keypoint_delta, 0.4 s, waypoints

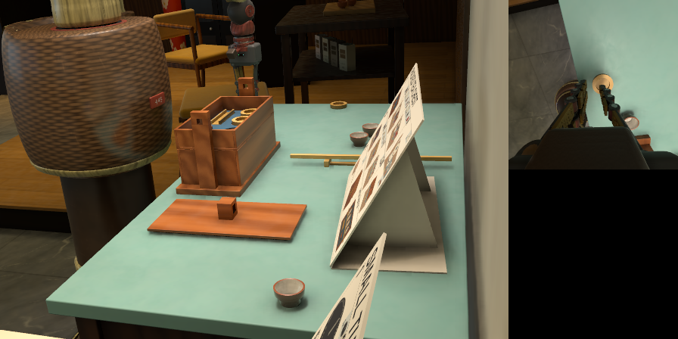R -55 462 1827, 0 100 0, 91 0 -42, 26. Base. Camera 1313, -3 35 93, 100 9 0

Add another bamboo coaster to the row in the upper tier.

R499546493502500501502499501 B500500500
